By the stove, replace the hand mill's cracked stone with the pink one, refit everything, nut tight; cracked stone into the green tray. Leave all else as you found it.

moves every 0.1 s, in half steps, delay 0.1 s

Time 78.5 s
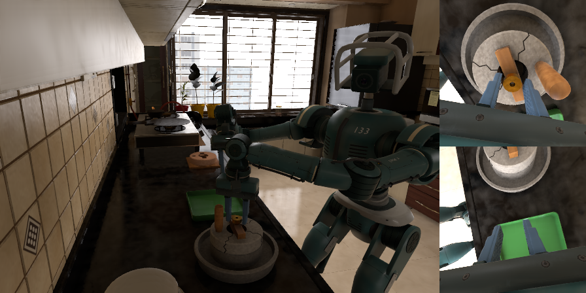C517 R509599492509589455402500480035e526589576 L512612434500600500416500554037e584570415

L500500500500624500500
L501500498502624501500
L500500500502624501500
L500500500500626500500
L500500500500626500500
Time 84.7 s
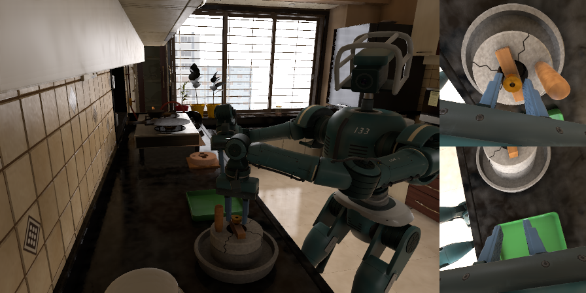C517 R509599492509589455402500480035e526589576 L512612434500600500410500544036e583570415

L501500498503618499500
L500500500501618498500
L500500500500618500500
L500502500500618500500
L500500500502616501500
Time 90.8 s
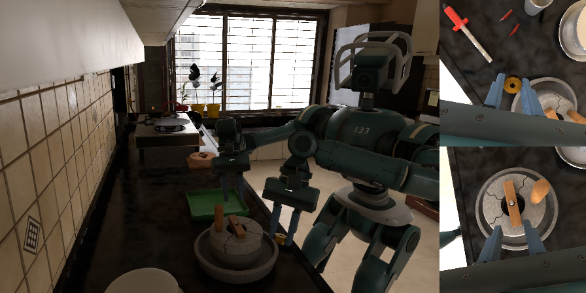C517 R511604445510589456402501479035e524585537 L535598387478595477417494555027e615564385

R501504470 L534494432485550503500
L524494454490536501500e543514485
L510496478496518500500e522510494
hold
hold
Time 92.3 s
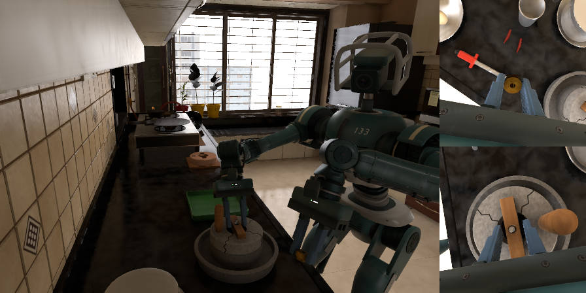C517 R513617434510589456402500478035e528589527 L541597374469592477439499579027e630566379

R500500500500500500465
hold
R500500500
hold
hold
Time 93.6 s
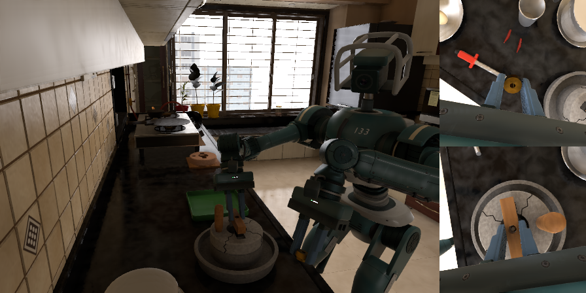C517 R513610434510589456402500478022e527586526 L541597374469592477439499579027e630566379

R523462545500508500500
R535492568500510500500
R544516582501512498500
R547534588501512498500
R546544585501510498500
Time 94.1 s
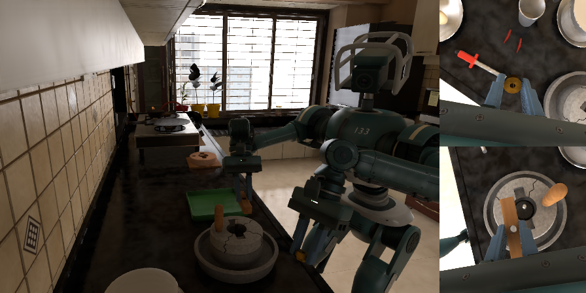C517 R519603447506589455401499486022e524588538 L541597374469592477439499579027e630566379

R544554582501510498500
R543560579501512498500
R541566574500512500500
R539572570500512500500
R533578560501512498500
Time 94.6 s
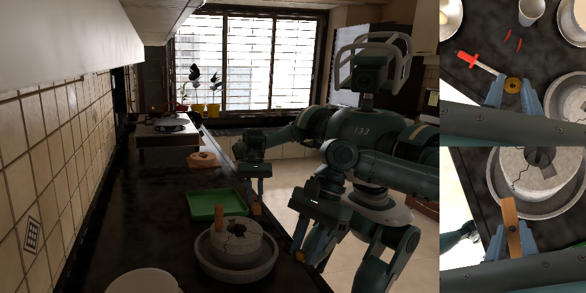C517 R531617468501589454400500496022e527600561 L541597374469592477439499579027e630566379

R525580549501510498500
R516568532500508500500
R507550516500506500500
R503534504
R500524500
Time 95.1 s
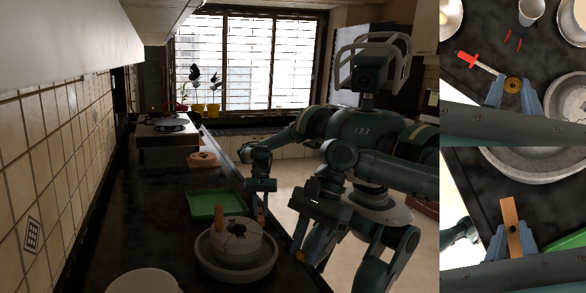C517 R536636479498589455400500505022e534608576 L541597374469592477439499579027e630566379

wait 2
R500502500
hold
R500502500500500500516
hold
R500502500
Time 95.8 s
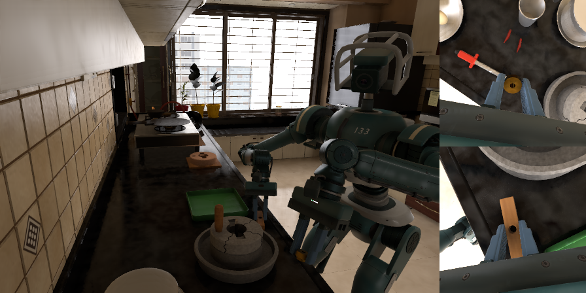C517 R537638479498589455400500505029e535609577 L541597374469592477439499579027e630566379

hold
R499496502
R500482509
R500466516502500501518
R499454513502504501500
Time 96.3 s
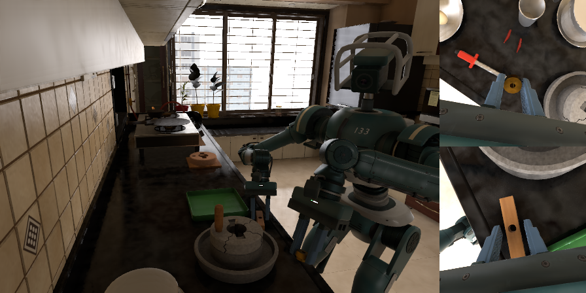C517 R536637480498589454400500505038e535608577 L541597374469592477439499579027e630566379

R497450501500508500500
R489450466501514498500
R483454436503520499500
R479458415503524499500
R478462408503524499500
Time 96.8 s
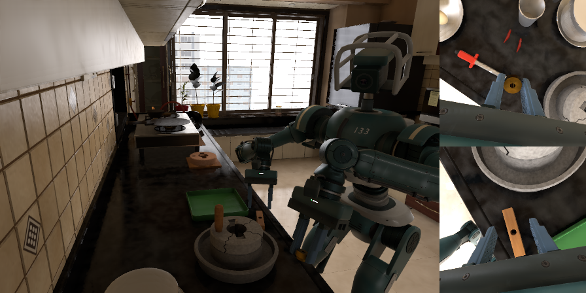C517 R534625475494590456401500515056e530604568 L541597374469592477439499579027e630566379

R476466404501524498500
R477468402501526498500
R477468402503526499500
R479468403502524501500
R478470405502524501500
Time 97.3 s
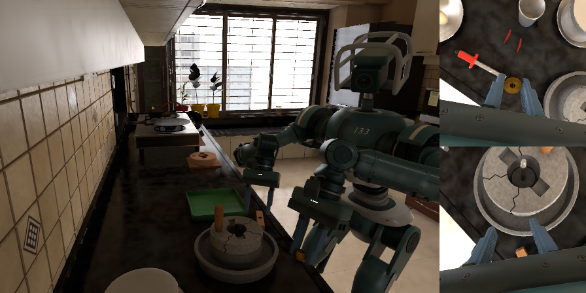C517 R528615447485591462408501539056e528596533 L541597374469592477439499579027e630566379

R477470409500524500500e522460407
R483474428500518500500e523468426
R488480452500512500500
R493490475
R496496491
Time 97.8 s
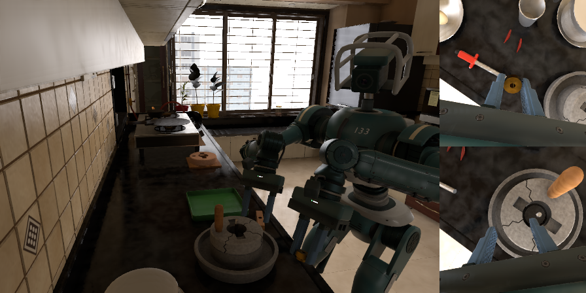C517 R524608429479592466415500553056e533587517 L541597374469592477439499579027e630566379

hold
hold
R495516493500502500500
R491532488
R492542489
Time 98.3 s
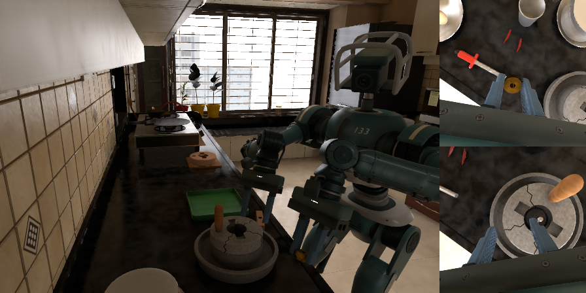C517 R523610428478592466416500554056e533588516 L541597374469592477439499579027e630566379

R497542494
R499542497
R500542500
R499534502
R500526500
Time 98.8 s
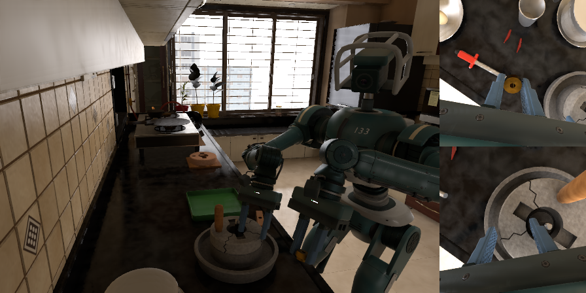C517 R522620426478592466416500554056e534593517 L541597374469592477439499579027e630566379

R500514500
hold
R500500500
R500500500499500502460
R500500500500500500460
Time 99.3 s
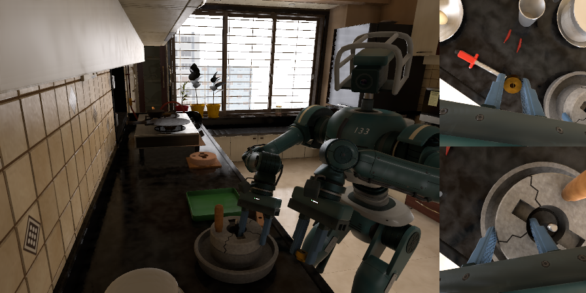C517 R522624426478591466416500554055e535594518 L541597374469592477439499579027e630566379

R500500500500500500460
R500500500500500500460
R498500499500500500490
R498500499500500500490
R498500499497500501490
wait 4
R498480499
R497458501
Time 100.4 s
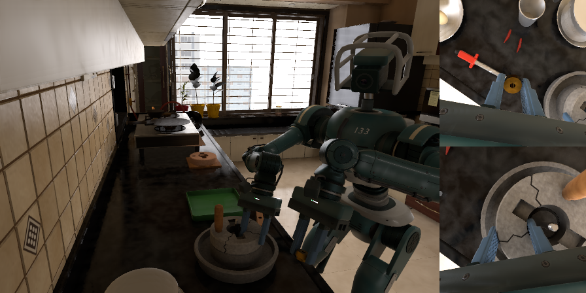C517 R523624427478592466416500554047e535594517 L541597374469592477439499579027e630566379

R499432502499502502500
R497416505499502506500
R497414526500504504500
R489414553502508505500e481474521
R481442583502510505500e474498550
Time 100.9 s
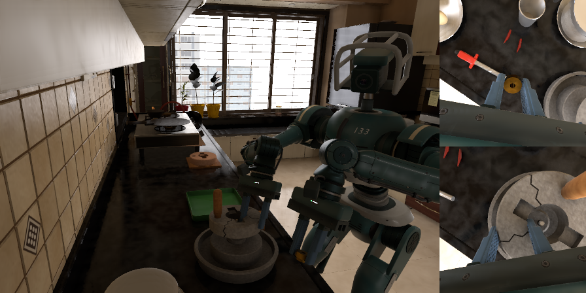C517 R522610428479592465417502556046e532588517 L541597374469592477439499579027e630566379

R476478599502510505500e471516576
R473512609503510504500e472528594
R474524607503510504500e474516604
R477532606503510504500e479512607
R478536605503510504500e489518609
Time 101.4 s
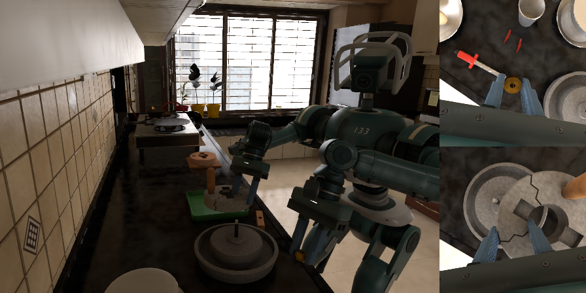C517 R515608455475591467423502564046e525592543 L541597374469592477439499579027e630566379

R477540602503510504500e501524601
R477540602503510504500e508522603
R476540604504510505500e514516602
R476538604504510505500e521510601
R477534602505510503500e525504599
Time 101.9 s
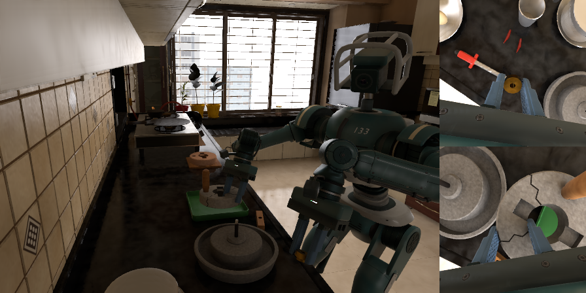C517 R509619479473591469428502570046e526598565 L541597374469592477439499579027e630566379

R477528597503510502500e529496596
R483518580504508505500e524490575
R488508558506506506500
R495498529
R499494511
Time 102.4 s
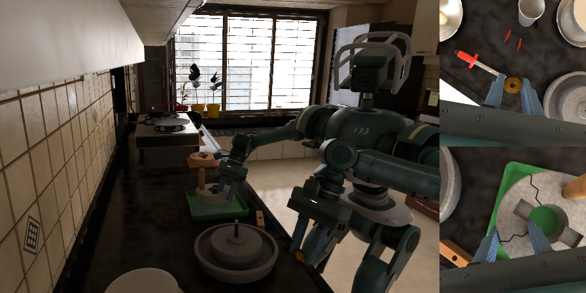C517 R504628502470592473434501575046e533597588 L541597374469592477439499579027e630566379

hold
hold
R502492501503500506500
R501494503
R502508501509502505500
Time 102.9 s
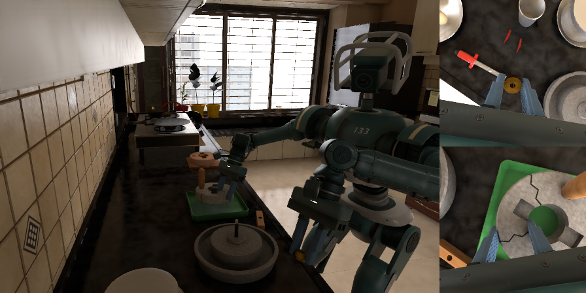C517 R504628502470592473434500575046e533597588 L541597374469592477439499579027e630566379

R502522501516506504500
R503532499
R501532503507502504500
R503526504
R501512503
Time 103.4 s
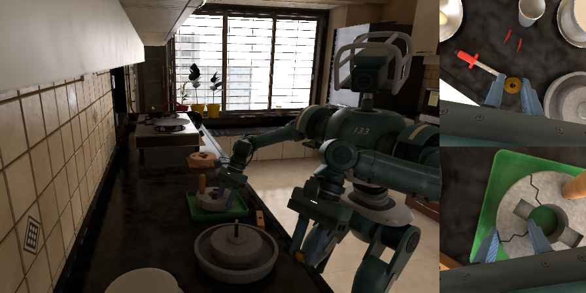C517 R504636502468593480436495577046e534600586 L541597374469592477439499579027e630566379

R502502501
hold
hold
R502492501503500504500
hold
hold
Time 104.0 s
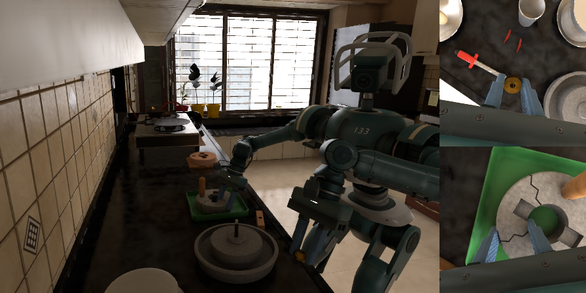C517 R504637502469593480436495577046e534600586 L541597374469592477439499579027e630566379

hold
R502492501
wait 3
R500498500500500500510
hold
hold
R502504501
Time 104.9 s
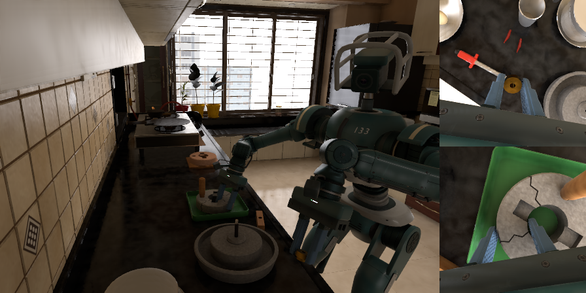C517 R504636502469593480436496577056e534600586 L541597374469592477439499579027e630566379

R502500501
R502484501
R499464502500502500492
R499446502499504502500
R493432505497508501500
